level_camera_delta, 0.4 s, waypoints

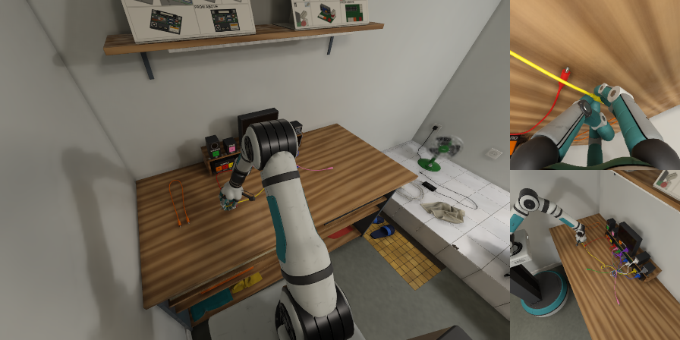R -137 792 596, -33 94 -9, -90 -34 -25, 22, tips 0 28 100, 12 -5 149, 13 9 148, -8 11 147, -10 -4 148. Base. Camera 835, 0 68 73, 100 0 0

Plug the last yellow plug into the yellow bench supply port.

R502494504500504499485t500500499i493505496m493497497r508497496l506503496 B500500500
